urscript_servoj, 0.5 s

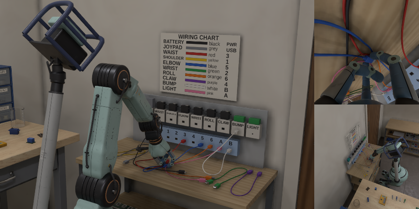R joints -3 -8 129 -18 19 27, 440 3 13, 45 -6 -89, 88 -14 45, 26, tips 0 28 102, 15 9 144, -15 6 144. Torso joints 48. Base. Camera -942 -800 652, 83 51 -22, 53 -85 1
servoj([-0.0609, -0.1361, 2.2547, -0.3130, 0.3358, 0.4791])
rq_move(209)
set_thumb([0.000, 0.028, 0.102])
set_index([0.015, 0.009, 0.144])
set_middle([-0.015, 0.006, 0.144])
set_torso([0.048])
set_base([0.000, 0.000, 0.0000])

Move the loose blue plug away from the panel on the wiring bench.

servoj([-0.0614, -0.1345, 2.2546, -0.3158, 0.3371, 0.4819])
rq_move(241)
set_index([-0.001, -0.001, 0.134])
set_middle([0.005, -0.001, 0.131])
set_base([0.000, 0.000, 0.0004])
